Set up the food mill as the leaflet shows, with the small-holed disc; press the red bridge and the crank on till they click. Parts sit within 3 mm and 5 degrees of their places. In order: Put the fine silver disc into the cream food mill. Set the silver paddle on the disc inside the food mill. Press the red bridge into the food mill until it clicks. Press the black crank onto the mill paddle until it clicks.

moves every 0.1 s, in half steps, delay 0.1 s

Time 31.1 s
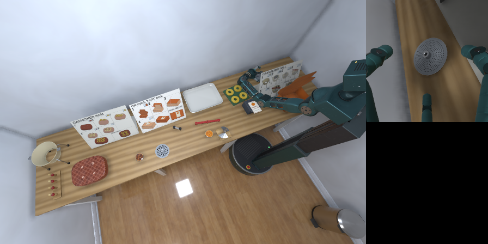C566 R670799505571557541468578447120t500432652i559534653m441534653e662779418

R528496502506510495500
R527498503507510496500
R527498503507510496500
R527498506506508498500
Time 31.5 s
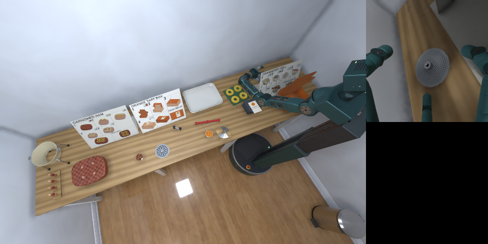C566 R677799506576553538467582453120t500432652i559534653m441534653e663777421

R522500507503506497500
R514500504
hold
hold
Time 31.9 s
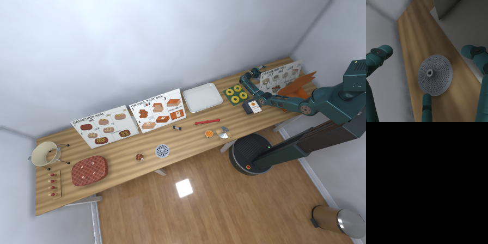C566 R680798507577551537466583455120t500432652i559534653m441534653e664777422

hold
R500502503497498497500
R502504509492496494500
R506506513488494489500
R508510515484492488500
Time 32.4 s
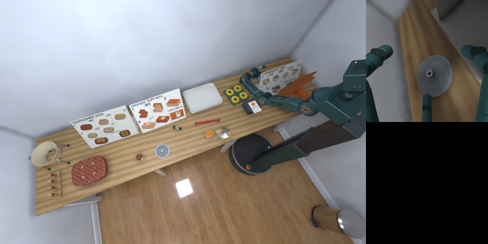C566 R680799508578550536470582451120t500432652i559534653m441534653e664776423

R506514516484490488500
R506518516485492489500
R506520513491494492500
R505520509493496495500
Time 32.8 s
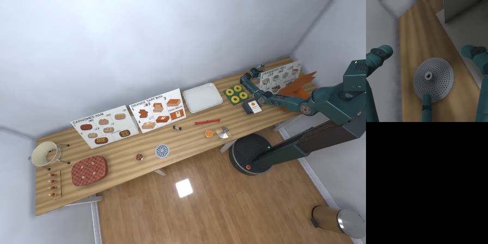C566 R682802511581547535480578441120t500432652i559534653m441534653e664774425

R503520503
R500516500
R500512500
R498510501
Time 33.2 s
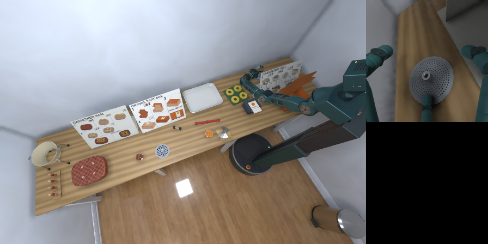C566 R682806512581547535482577439120t500432652i559534653m441534653e664773426

R500508500
R499508498
R496506498
R493506498498500501500m497502499
